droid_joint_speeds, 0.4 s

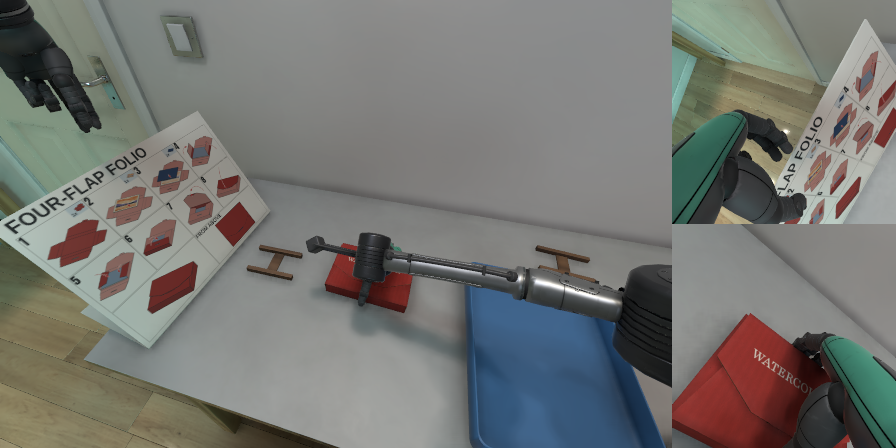R joints 69 24 -93 90 25 -75 93, 535 -37 772, 3 -1 -100, 97 -24 3, 96, tips 15 -27 114, 21 115 118, 4 115 120, -13 113 119, -28 108 100. L joints 131 53 -121 63 100 -89 48, 557 434 1109, -30 -30 -91, -66 -62 42, 44, tips 15 -17 125, 24 -77 125, 6 -76 126, -10 -40 66, -22 -39 60. Torso joints 259. Base. Head 4 38. Camera 132 6 1316, 72 6 -70, 7 -100 -1

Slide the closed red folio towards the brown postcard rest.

[0.00, 0.00, 0.00, 0.00, 0.00, 0.00, 0.00, 0.00, -0.004, 0.000, 0.001, 0.000, 0.000, 0.000, 0.000, 0.000, 0.000, 0.000, 0.000, 0.000, 0.000, 0.000, 0.000, -0.36, -0.31, 0.04, -0.78, 0.13, -0.07, 0.25, 0.54, 0.000, 0.000, 0.000, 0.000, 0.000, 0.000, 0.000, 0.000, 0.000, 0.000, 0.000, 0.000, 0.000, 0.000, 0.000, 0.000, 0.000, 0.000, 0.000, 0.00, 0.00]
